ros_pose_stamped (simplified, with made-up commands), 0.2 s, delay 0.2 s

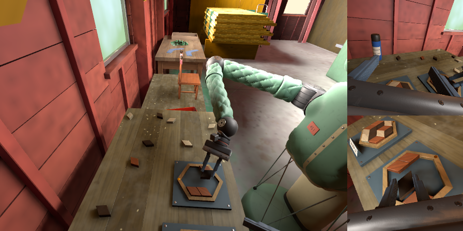R 687 133 62, 44 64 -63, 82 -57 0, 34. L 699 444 239, 85 -51 -11, -52 -84 -12, 110. Base. Camera 857 552 657, -4 -81 -59, -100 3 3
right_pose: {position: {x: 0.6865, y: 0.1327, z: 0.0619}, orientation: {x: -0.800, y: -0.421, z: -0.379, w: 0.200}}
right_gripper: {position: 0.0336}
left_pose: {position: {x: 0.6986, y: 0.4439, z: 0.2389}, orientation: {x: 0.704, y: -0.242, z: 0.653, w: 0.137}}
left_gripper: {position: 0.1100}
base: {forward: 0.0000, left: 0.0000, turn_left: 0.000}

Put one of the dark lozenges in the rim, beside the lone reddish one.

right_pose: {position: {x: 0.6867, y: 0.1326, z: 0.0596}, orientation: {x: -0.802, y: -0.417, z: -0.379, w: 0.198}}
right_gripper: {position: 0.0295}
left_pose: {position: {x: 0.6986, y: 0.4438, z: 0.2390}, orientation: {x: 0.704, y: -0.243, z: 0.653, w: 0.137}}
